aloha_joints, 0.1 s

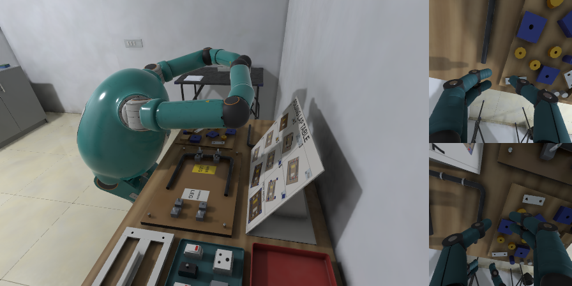R joints 116 59 -64 110 101 -99 -99, 465 -102 110, -1 0 -100, -100 4 1, 30, tips 0 -24 145, 12 23 146, -12 23 146. L joints 124 47 -77 91 -79 91 -119, 525 42 94, 0 0 -100, -99 17 0, 30, tips 0 24 146, 12 -23 146, -12 -23 146. Torso joints 351. Base. Camera 240 -935 563, 12 83 -55, 99 -16 -4
[2.173, 0.827, -1.348, 1.585, -1.379, 1.595, -2.070, 0.24, 0.000, 0.024, 0.146, 0.012, -0.023, 0.146, -0.012, -0.023, 0.146, 2.022, 1.030, -1.113, 1.916, 1.757, -1.724, -1.735, 0.24, 0.000, -0.024, 0.145, 0.012, 0.023, 0.146, -0.012, 0.023, 0.146, 0.351, 0.000, 0.000, 0.000]

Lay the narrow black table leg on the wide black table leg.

[2.170, 0.828, -1.350, 1.588, -1.382, 1.600, -2.086, 0.24, 0.000, 0.024, 0.146, 0.012, -0.023, 0.146, -0.012, -0.023, 0.146, 2.013, 0.990, -1.129, 1.714, 1.694, -1.730, -1.829, 0.24, 0.000, -0.024, 0.145, 0.012, 0.022, 0.146, -0.012, 0.023, 0.146, 0.351, 0.000, 0.000, 0.000]
